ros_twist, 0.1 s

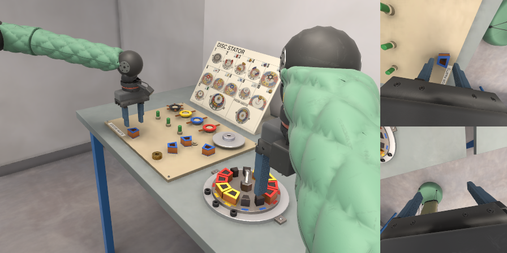R 586 -429 1124, 0 0 -100, 0 -100 0, 110. L 709 349 925, 1 0 -100, -100 -6 -1, 46. Camera 245 -657 1437, 52 73 -44, 82 -57 2

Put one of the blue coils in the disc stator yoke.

right_twist: {linear: {x: 0.005, y: 0.002, z: -0.002}, angular: {x: 0.00, y: 0.00, z: 0.00}}
right_gripper: {position: 0.110}
left_twist: {linear: {x: -0.001, y: 0.012, z: -0.002}, angular: {x: 0.00, y: 0.00, z: 0.00}}
left_gripper: {position: 0.046}
